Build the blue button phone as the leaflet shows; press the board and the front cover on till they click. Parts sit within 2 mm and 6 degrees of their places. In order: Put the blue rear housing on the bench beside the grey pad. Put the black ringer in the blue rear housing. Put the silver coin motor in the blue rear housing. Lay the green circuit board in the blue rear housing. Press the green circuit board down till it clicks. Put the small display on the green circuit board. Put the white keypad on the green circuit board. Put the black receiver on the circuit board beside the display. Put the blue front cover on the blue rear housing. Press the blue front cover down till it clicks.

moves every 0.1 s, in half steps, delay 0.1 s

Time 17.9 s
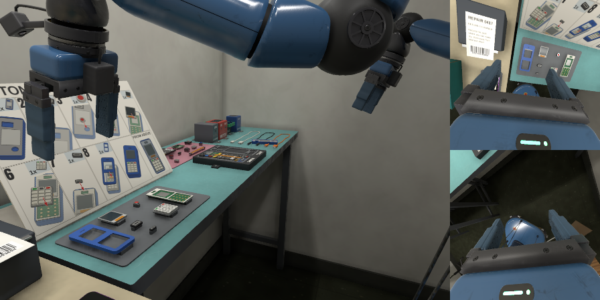C515 R598525456464593508564518575094e661492386 L446526350478596519539491592094e536489342

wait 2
L500500502 B500500501
L501500506500502500500 B501500503
L503500508 B502500504
L504500510500502500500 B502500505
L502500512500502500500 B502500506
L502498514500502500500 B502500507
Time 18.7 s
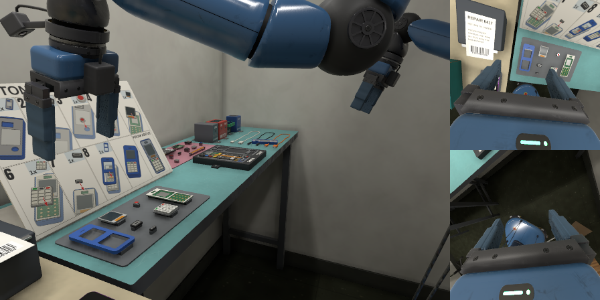C515 R597526456464593508563518576094e660492387 L446526351478596519539491592094e536489342

L504498516500504500500 B503500508
L505500517500504500500 B503500509
L503500520500504500500 B504500511
L504500524500506500500 B504500512
L506500525500506500500 B504500513
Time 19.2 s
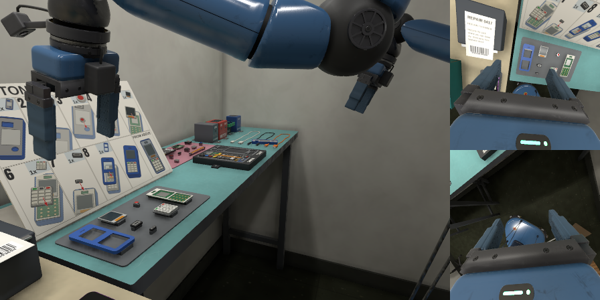C515 R592525457464593507560518578094e658492390 L446526351478596519539491592094e536489342

L506500525500506500500 B505500514
L506498525500506500500 B505501515
L507498529500506500500 B505501516
L505500532500506500500 B505500516
L505500534502508500500 B506500517
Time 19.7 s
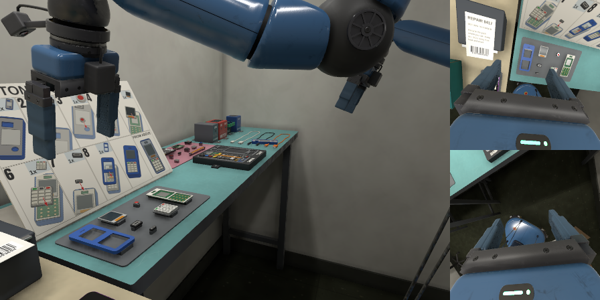C515 R584526457464593504555518581094e653492395 L446526351478596519539491592094e536489342

L509498535502508500500 B507500518
L510500537500508500500 B507500519
L508500539500508500500 B507500520
L508500539500508500500 B507500521
L508500539500508500500 B507500522
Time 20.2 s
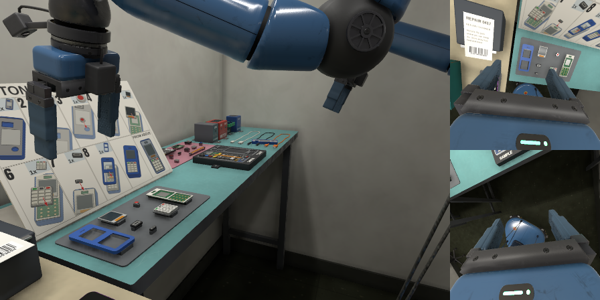C515 R576526458463593502550518585094e649492400 L446526352478596519540491591094e536490341

L508500539500508500500 B507501522
L510498541500510500500 B508501522
L511500543502510500500 B508500522
L509500543502510500500 B508500523
L509498545500510500500 B508500524
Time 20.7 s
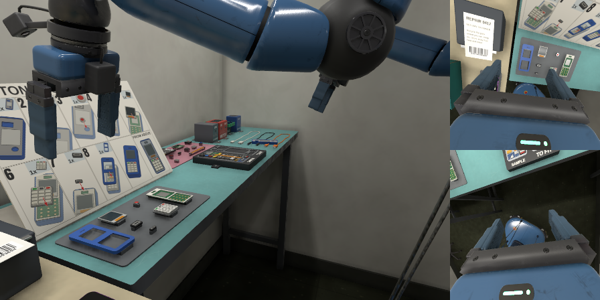C515 R563526457463593499542518589094e641492407 L446526352479596519540490591094e536490340

L511498545500510500500 B508500524
L511500545500510500500 B508500524
L511500545500510500500 B508501525
L511500545500510500500 B509501525
L509500545500510500500 B509500525
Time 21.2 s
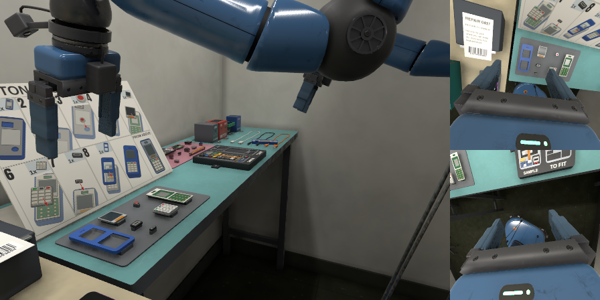C515 R552526455464593495534518592094e635492411 L446526352478596519540491591094e536491340

L509500545502510500500 B509500524
L511500547502510500500 B508500524
L511498547500510500500 B508501524
L511498545500510500500 B508501525
L511500543500510500500 B508500525
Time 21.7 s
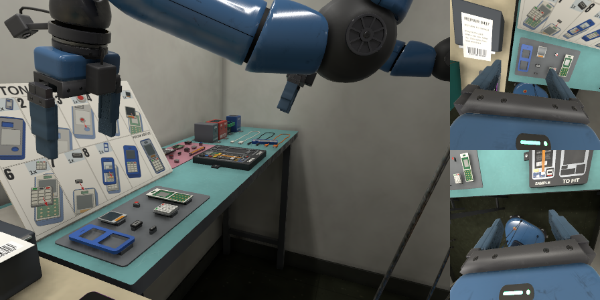C515 R539526452464593492525518595094e624492417 L446526353478596519540491591094e535491338

L509500543500510500500 B508500524
L511498545500510500500 B508500523
L511498543500510500500 B508501523
L510500541502508500500 B508500523
L510500541502508500500 B508500522
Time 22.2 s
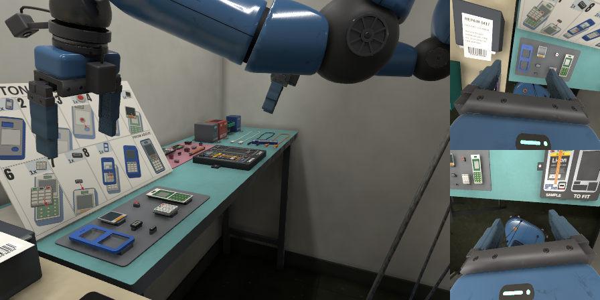C515 R527526448465593488516518597094e616492421 L446526352479596519540491591094e535491337

L508500539500508500500 B508500522
L508500539500510500500 B507501521
L510500539500510500500 B507501520
L510500537500508500500 B506500519
L509498533500506500500 B506500519
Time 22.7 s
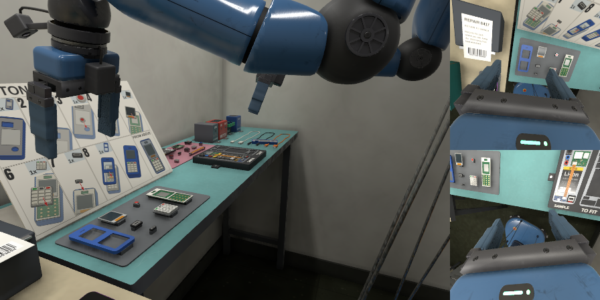C515 R518526444466593486509518598094e609492423 L446526353479596519541491591094e535491336

L509498533500506500500 B506500519
L507498531502508500500 B506500517
L507500529502508500500 B506500516
L507500529500506500500 B506500515
L506500527500506500500 B505500515
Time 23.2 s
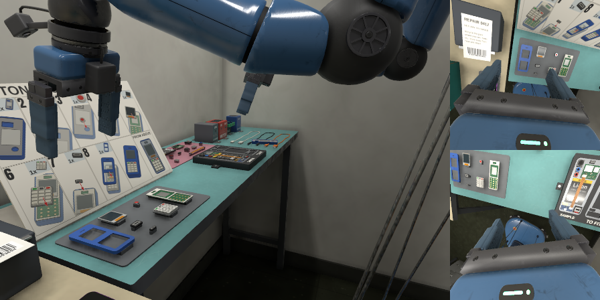C515 R510526440467593484502518598094e603492425 L446526353479596520540490591094e535491335

L506500525500506500500 B504500514
L505500521500504500500 B504500513
L505498519500504500500 B504500511
L505498517500504500500 B504500510
L503498518500504500500 B503501509
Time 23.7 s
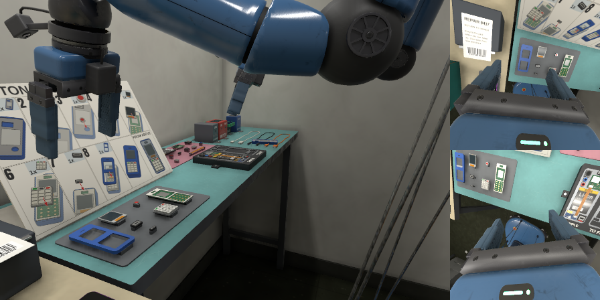C515 R504526436468593482497518598094e597492427 L446526353479596519540491591094e535492334

L502500516500504500500 B503501508
L504500512 B502500507
L504500510 B502499506
L504498510500502500500 B501500504
B501500503
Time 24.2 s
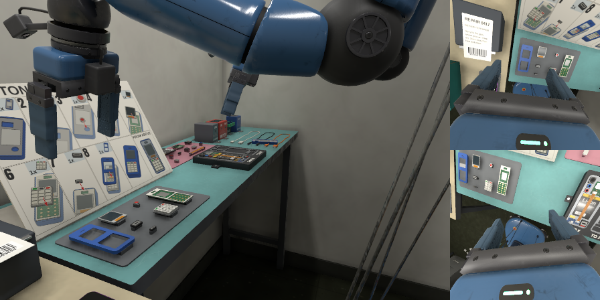C515 R501526434469593481494518598094e594492427 L446526353479596519540491591094e535492334

L501500504
L500500502
hold
hold
R500500512502492502500 L503500504498508502500
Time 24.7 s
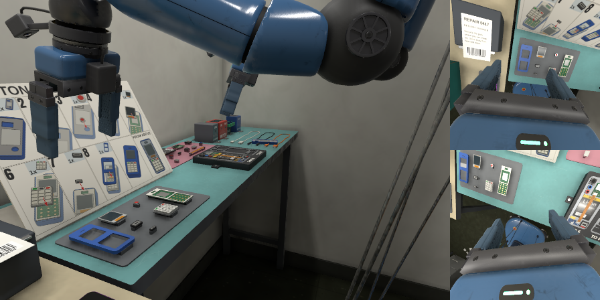C515 R500526433469593481493518598094e594492427 L446526353479596519540491591094e535492334

R496502527507482505500 L505500507495520505500
R493506550513466508500 L510500515489538510500
R492508568520454511500 L513500520486552512500
R494508580522448513500 L514500522484560515500
R497508585524444514500 L516500522484564515500
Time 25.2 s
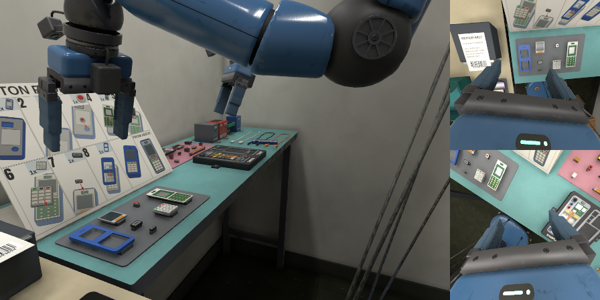C515 R499527445467593482465505593094e592491430 L448526357477596518567502574094e537492334

R501510587526444514500 L518500524482566515500
R503508585526444512500 L517498522482566515500
R507506584526444512500 L517500522482564515500
R511508585526444512500 L517498522482564515500
R515508587528444510500 L519498521480564515500
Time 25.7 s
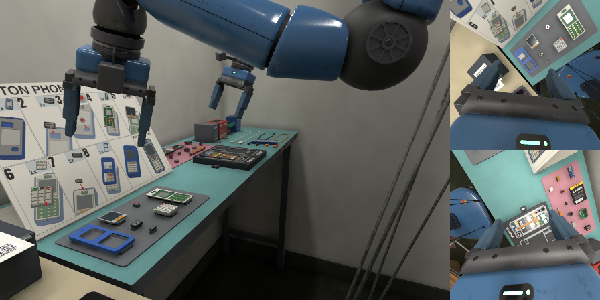C515 R500529469464592486423479561094e589489437 L453526363474595517595523519094e542493335

R517506586528446510500 L519498519480564515500
R521506586528446510500 L517498520480564515500
R527506585528446508500 L517498520480566515500
R531506584528446508500 L519498517480566515500
R533506584530446508500 L519496517480564513500
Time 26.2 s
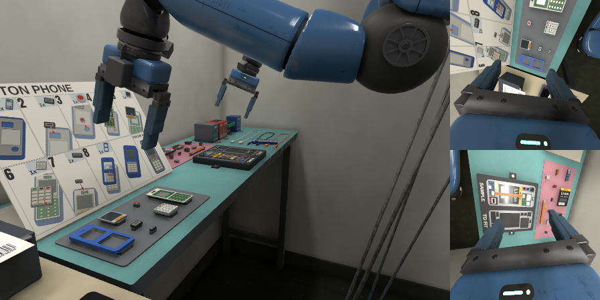C515 R506531493462592491408462508094e588487445 L458525368470594516583534456094e547494335

R537506581529446506500 L519496517478562514500
R539504581529446506500 L519496517478564516500
R543506580529448506500 L519496517478564516500
R546504578531448503500 L519496517478564516500
R552504575531448503500 L519496515476564516500
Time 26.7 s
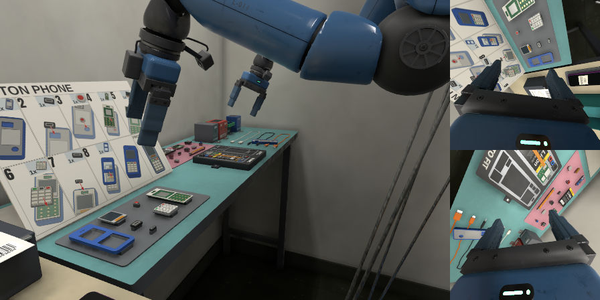C515 R516533515460591496420463453094e589484454 L463524373466593516537528411094e552494334

R554504575531448503500 L519494515476562514500
R556504572531448501500 L520494513476560514500
R559504570530448499500 L518494513478558514500
R561502567530450499500 L514496512482550513500
R562502563528452500500 L511496508485540510500
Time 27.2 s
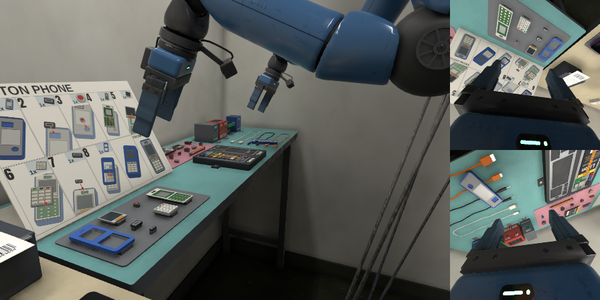C515 R532535535459591501455481413094e593481463 L468523377462591516479508403094e556494332

R555502552524458498500 L509496505489528506500
R545500540520466499500 L505498503492516503500
R530502526516478500500 L502500502
R519502515510488498500 L500500500500502500500
R509500507
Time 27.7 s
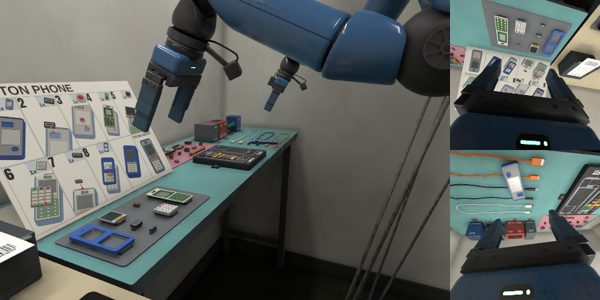C515 R544535547458590506485499401094e598479469 L469523378461591516461500408094e558494331

R502498502502498500500
hold
hold
R500500500
R500508500e498508502 L502508500e502510500
R500524500e498524502 L502524500e502524500
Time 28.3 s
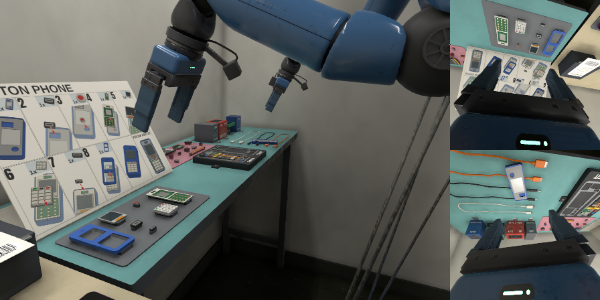C515 R545535547458591506486500401094e598479469 L469523378462591517461500408094e558494331

R500538500e500536502 L500540500e502538500
R500548500e500540502 L498550500e502542498
R500550500e500540502 L500550500e504542497
R500544500e500540500 L502542500e502540500
R500538500e500540500 L502538498e502540500
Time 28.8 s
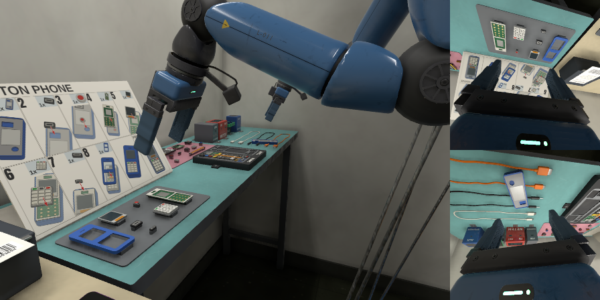C515 R545546547458591506486500401094e598488469 L469534378461591517461500408094e559504331

R500536498e500540500 L500538498e500540500
R500532498e500540500 L500532500e498540500
R500520500e500534500 L500518500e496534503
hold
hold
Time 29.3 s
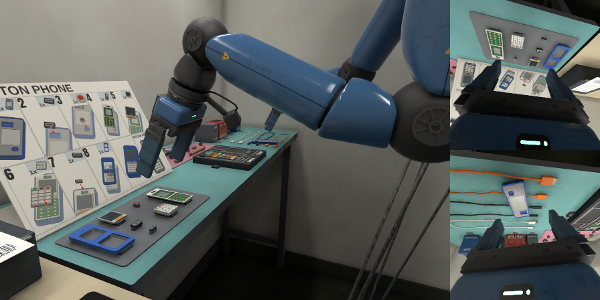C515 R545555547458591506486500401094e598499469 L469543378462591517461500408094e558515331

L500500500
hold
hold
hold
hold
hold
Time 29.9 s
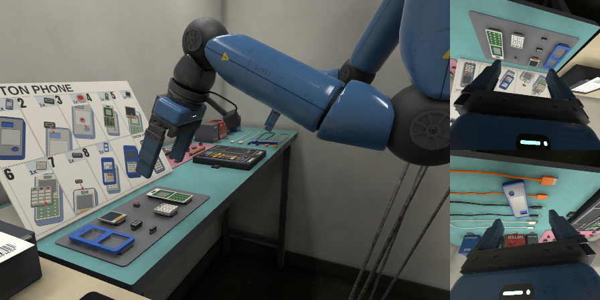C515 R545555547458591506486500401094e598499469 L469543378462591517461500408094e558514331

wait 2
R491504507500500500485
R480514515500500500466
R478528517498502500500
R482540517
R489542510
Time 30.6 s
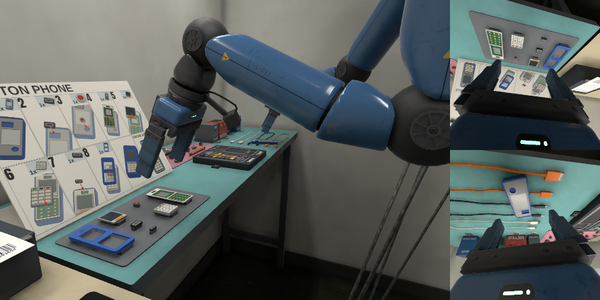C515 R541559550458591506486500401092e596496473 L469543378461591517461500408094e558514331

R496538503
R502530500
R502522500
R500516500
R500510500
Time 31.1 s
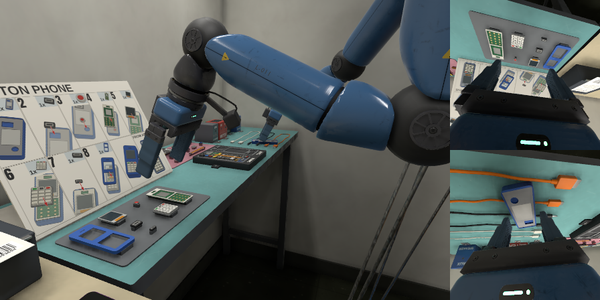C515 R540568551458591506485499401060e594493477 L469543378462591517461500408094e558514331

hold
hold
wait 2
R500500500500500500484
hold
hold
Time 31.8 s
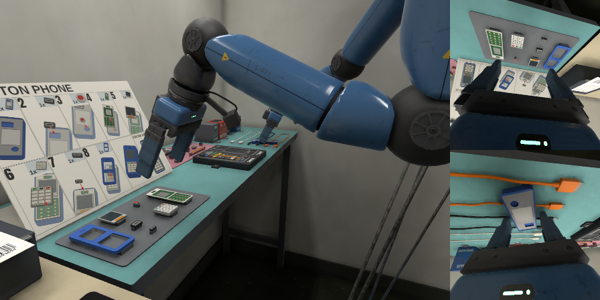C515 R540570551458591506485499401060e593492477 L469543378462591517461500408094e558514331

hold
hold
hold
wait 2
R500484500
R497464496
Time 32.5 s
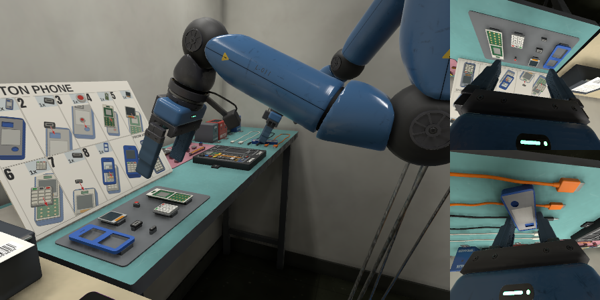C515 R540569551458591506485499401047e593492477 L469543378462591517461500408094e558514331

R488446476500502500500
R478436449
R464450423500504500500
R453472404500506500500
R448490397500506500500
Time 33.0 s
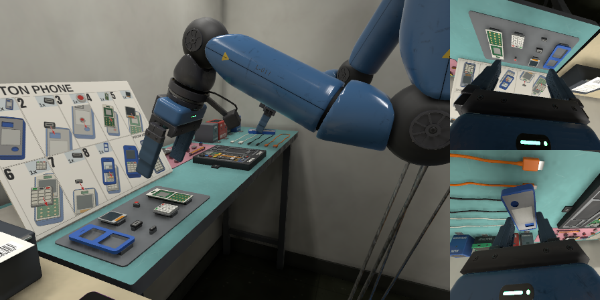C515 R534556539458591507483500402047e595500466 L469543378461591516461500408094e558514331

R448498397500506500500
R450502396498506500500
R450500396498506500500
R448500397500506500500
R450500396500508500500
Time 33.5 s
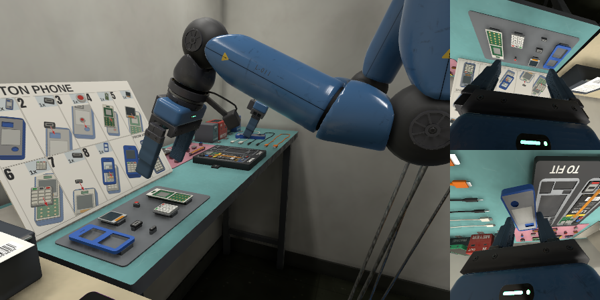C515 R520555510459591510477500403047e596509446 L469543378462591516461500408094e558514331

R450498398498508502500
R448498399498508502500
R450500398500506500500
R450500396500506500500
R450500396498508500500
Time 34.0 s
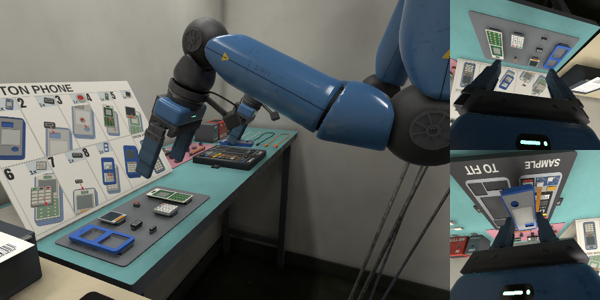C515 R506555482460591513469500405047e597512434 L469543378462591516461500408094e558514331

R448498399498508502500
R448498399500506502500
R450500396500504500500
R452502398498504500500
R455508406498504500500
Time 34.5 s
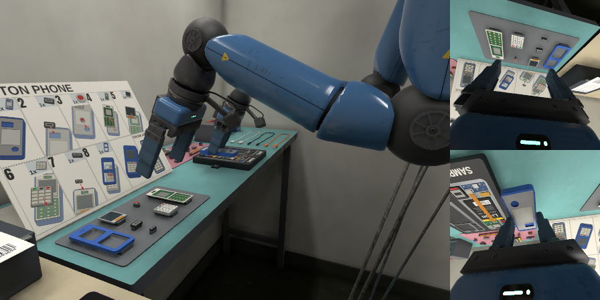C515 R492556454461591515463500407047e593511428 L469543378461591516461500408094e558514331

R460520421498504500500
R470536438
R484544464
R494544487500500500500
R500532500
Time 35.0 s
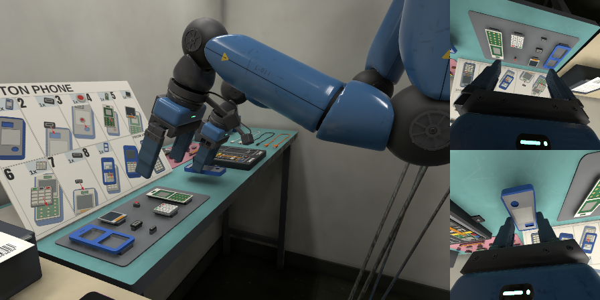C515 R483565437461591516461499408047e586509424 L469543378462591517461500408094e558514331

R500520502
R500514500
R500510500
R500506500
hold
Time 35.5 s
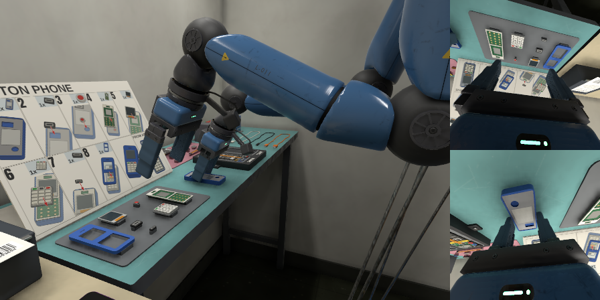C515 R483569437461591516461499408047e586509424 L469543378462591517461500408094e558514331

hold
R502500500
hold
hold
R500498500500500500511
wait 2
R500500500
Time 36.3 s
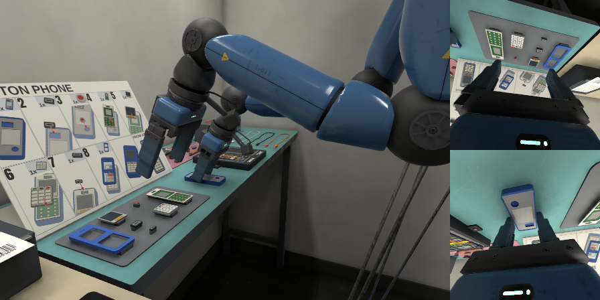C515 R483570437461591516461499408047e586509424 L469543378462591517461500408094e558514331

hold
hold
hold
R500482500 L491498493
R498462500 L477498485500500500471
R498432500 L458508476
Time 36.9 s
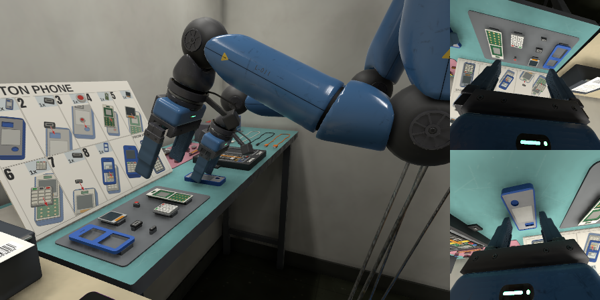C515 R483567438461591516461499408058e586509424 L468542377462591517461500408094e557514332

R499410506500502500500 L447526472500502502460
R516416538498510500500 L456552476500502502460
R534438574496518501500 L476572486500502502460
R549460594496524503500 L491570493
R558472600494528503500 L500556498
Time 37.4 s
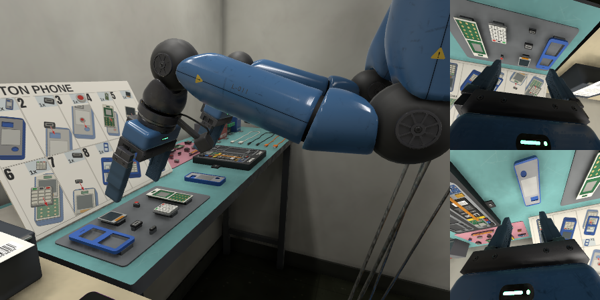C515 R486549446462591517455498411058e587510426 L458553372461590518459500409094e554514333

R566478599494528503500 L502536500500500500460
R569480595496528501500 L500522500500500500460
R572480588496528503500 L500510500500500500468
R578482585496528503500 L500502500
R585482580496528503500
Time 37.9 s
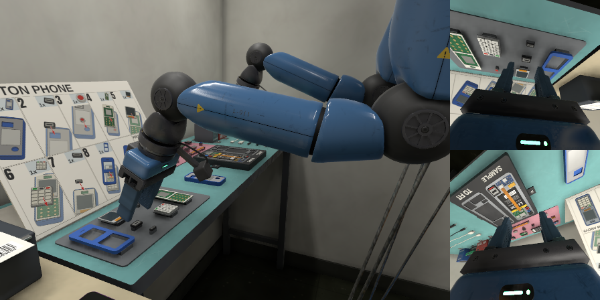C515 R504542472464591522433492426058e596512430 L457562372461590518459500409037e555514332

R589482575494530503500
R592482569496530503500
R590482561496528503500
R578486547496524503500
R564488535498520502500
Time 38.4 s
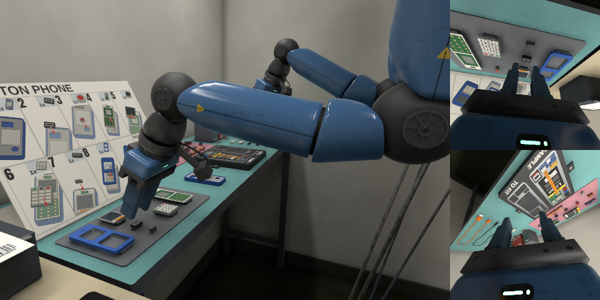C515 R531536493468591527415485449058e607514429 L458562372461590518459500409028e555514332

R544492522500514502500
R526494514500508500500
R513498506
hold
hold
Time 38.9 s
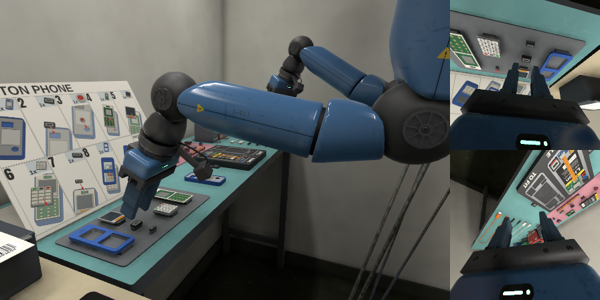C515 R540535497470591529411484457058e609514428 L458562372461590518459500409028e555514332

hold
L492506503
L487514506
L488520504500502500500
L496520501
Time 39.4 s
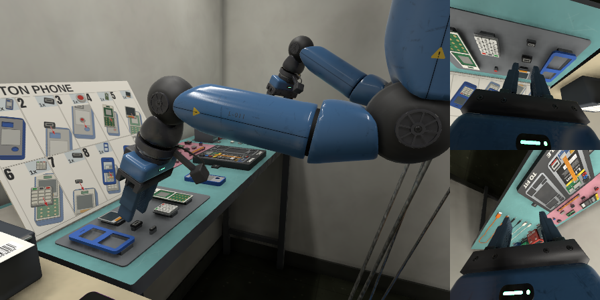C515 R540535497470591529411484457058e609514428 L455565372461590518459500409028e553514333

L500516500
L500510500
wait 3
L500500500500500500489
hold
hold
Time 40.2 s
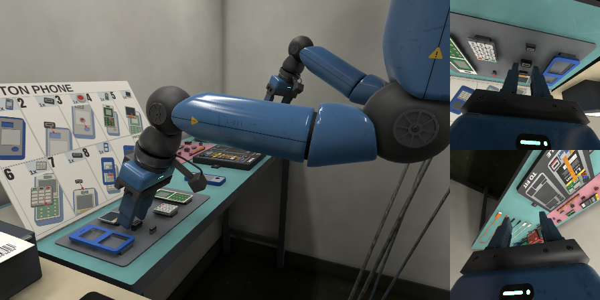C515 R540535497470591529411484457058e609514428 L455568372461590518459500409028e553514333

hold
hold
hold
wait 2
L502484502
L504470512
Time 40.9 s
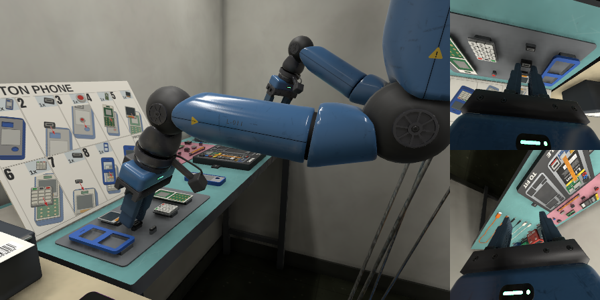C515 R540535497470591529411484457058e609514428 L455567372461590518459500409019e553514333

R500498500 L513464543
L524464575
L531474596500498500500
L534486604
L537494608
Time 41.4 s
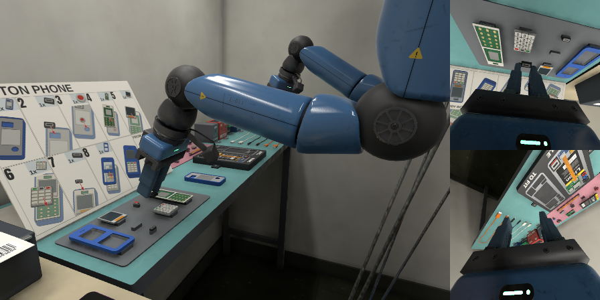C515 R540535497470591530411484457058e609514429 L462559393461590517460500409019e550514337

L535496608500500500500
L535500608
L535502608500498500500
L535502606
L534504600
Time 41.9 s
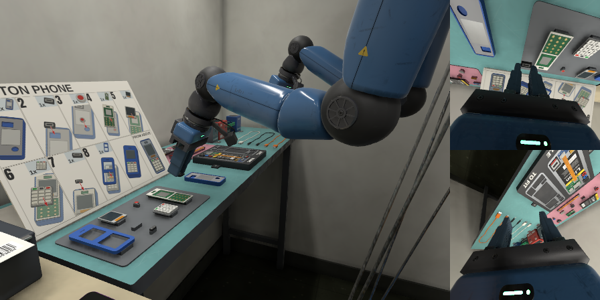C515 R540535497470591530411485457058e609514429 L471559420460590516461499408019e545512346

L527506585
L522508565
L514510540502500500500
L507512521
L503508508
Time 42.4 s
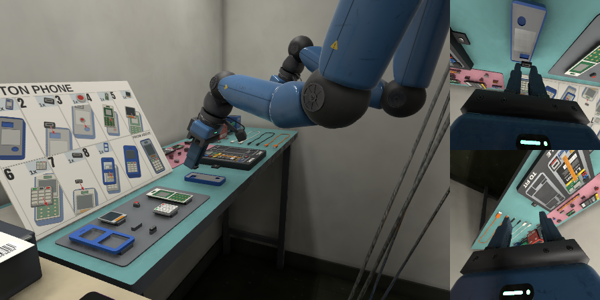C515 R540535497470591529411484457058e609514429 L477562438460590516461499408019e541508360

hold
hold
hold
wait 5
L492508503
L487516506
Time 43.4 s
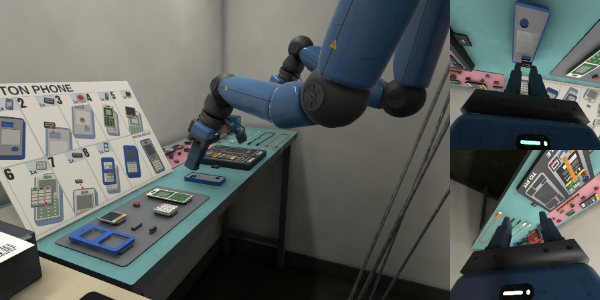C515 R540535497470591529411484457058e609514429 L477562438460590517461500408019e541508360

L490520504
L496520501
L500516500
L500510500
hold
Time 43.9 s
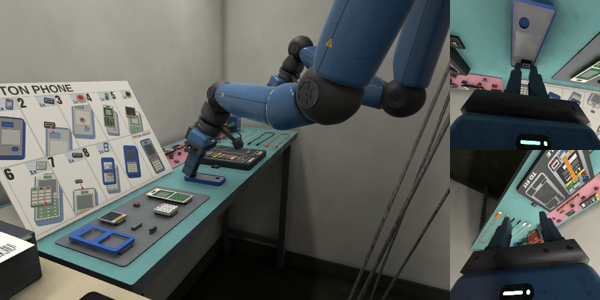C515 R539535497470591529411484457058e609514429 L475567439460590517461500408019e539508361

hold
hold
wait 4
L500500500500500498505
hold
hold
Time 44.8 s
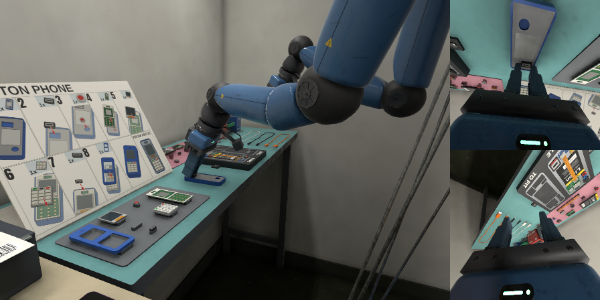C515 R540535497470591529411484457058e609514429 L475568439461591517461500408019e539507361

hold
hold
hold
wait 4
L499482496
L494464487
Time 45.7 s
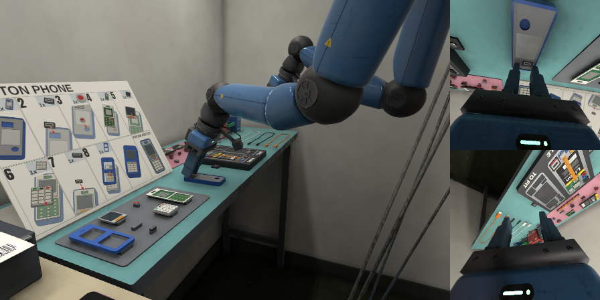C515 R540535497470591529411484457058e609514429 L475568439461591517461500408024e539507361

L475460453500496502500
L457466418500492500497
L446478397500490500500
L440490390500490500500
L440498390500490500500
